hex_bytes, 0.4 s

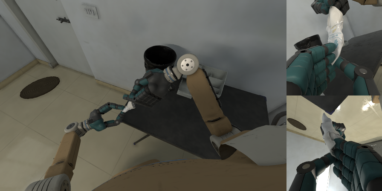R -41 468 331, -76 65 -9, 19 9 -98, 0, tips 0 -10 179, 43 8 184, 14 8 184, -14 8 184, -43 8 184. L -124 622 347, 91 -12 41, 42 41 -81, 0, tips 0 14 180, 43 -7 183, 14 -7 183, -14 -7 183, -43 -7 183. Camera 1488, 0 81 59, 100 0 0

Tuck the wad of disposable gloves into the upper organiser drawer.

7ED8777CB8C78037E2FFF8008008008008008008008008008008008008008008008586A48097FC804B19FFF800800800800800800800800800800800800800800800
